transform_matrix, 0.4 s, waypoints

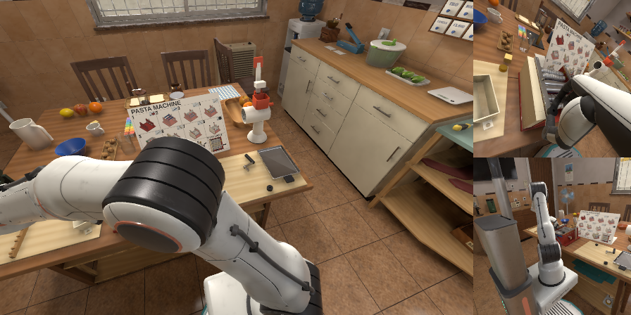R 457 434 130, 0 0 -100, 81 -59 0, 7, tips 26 47 154, 25 90 156, 9 62 91, -14 58 81, -31 58 74. Base. Head -18 46. Camera 17 134 725, 66 -21 -72, -30 -95 0
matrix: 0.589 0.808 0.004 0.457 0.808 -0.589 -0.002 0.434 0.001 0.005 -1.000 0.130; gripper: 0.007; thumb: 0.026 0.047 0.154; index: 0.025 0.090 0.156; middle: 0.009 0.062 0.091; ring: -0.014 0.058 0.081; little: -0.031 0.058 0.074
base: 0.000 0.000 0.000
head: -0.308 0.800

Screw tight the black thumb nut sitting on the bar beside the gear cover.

matrix: 0.739 0.674 0.000 0.459 0.674 -0.739 0.004 0.438 0.003 -0.002 -1.000 0.130; gripper: 0.000; thumb: 0.027 0.067 0.145; index: 0.029 0.070 0.145; middle: 0.009 0.063 0.089; ring: -0.015 0.060 0.080; little: -0.031 0.059 0.072
head: -0.306 0.801
